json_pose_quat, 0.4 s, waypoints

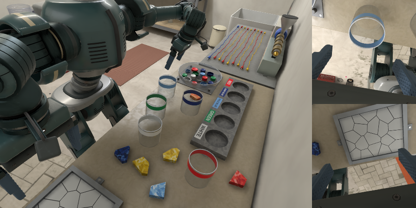R 305 -373 257, 0 0 -100, 1 -100 0, 110. L 241 269 192, -30 1 -95, 0 -100 -1, 102. Base. Camera 559 -448 585, -37 68 -64, 85 53 7
{"right": {"position": [0.305, -0.373, 0.257], "rotation": [0.000, 1.000, 0.005, 0.000], "gripper": 0.110}, "left": {"position": [0.241, 0.269, 0.192], "rotation": [0.003, -0.988, 0.000, 0.153], "gripper": 0.102}, "base": [0.000, 0.000, 0.000]}

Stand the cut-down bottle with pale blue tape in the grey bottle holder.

{"right": {"position": [0.305, -0.373, 0.256]}, "left": {"position": [0.232, 0.267, 0.106], "rotation": [0.003, -0.988, -0.001, 0.152]}}
